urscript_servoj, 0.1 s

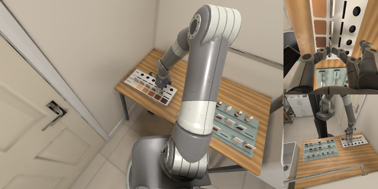R joints 16 38 15 116 -39 29 56, 562 -47 99, 9 -7 -99, 77 -63 11, 0, tips 0 -12 175, 30 97 176, 0 10 177, -30 108 170. Torso joints 797. Base. Camera 10 150 894, 55 -5 -84, -9 -100 0
servoj([0.2719, 0.6677, 0.2535, 2.0216, -0.6800, 0.5010, 0.9852])
rq_move(255)
set_thumb([0.000, -0.012, 0.175])
set_index([0.030, 0.097, 0.176])
set_middle([0.000, 0.010, 0.177])
set_ring([-0.030, 0.108, 0.170])
set_torso([0.797])
set_base([0.000, 0.000, 0.0000])

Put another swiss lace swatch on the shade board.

servoj([0.2666, 0.6812, 0.2502, 2.0079, -0.6810, 0.5012, 0.9866])
set_thumb([0.000, 0.000, 0.169])
set_middle([0.000, -0.011, 0.167])
set_base([0.000, 0.000, -0.0001])
